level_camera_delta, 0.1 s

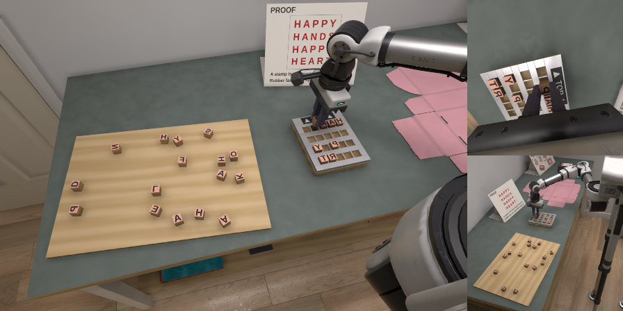R 227 540 492, -1 100 0, -23 0 97, 19. Base. Camera 612, 0 83 56, 100 0 0

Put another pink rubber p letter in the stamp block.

R499506499500499499481
